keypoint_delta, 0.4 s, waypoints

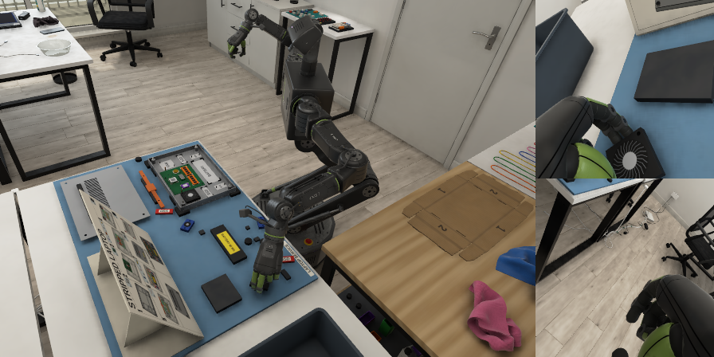R -108 747 1891, 0 100 0, -72 0 -70, 17, tips 17 24 107, 17 70 108, 7 43 74, -10 40 66, -21 39 59. L 47 925 648, 0 100 0, 26 0 97, 52, tips 15 -13 125, 24 -80 126, 6 -80 125, -10 -40 62, -21 -40 56. Base. Camera 954, 5 64 77, 100 -7 0

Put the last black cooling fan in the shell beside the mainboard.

R500500500503500503497500497t500500501i501499500m500500499r500500499l501500499 L496446506497499485503499514t501489499i500507500m500505499r500500497l500500498 B500500500
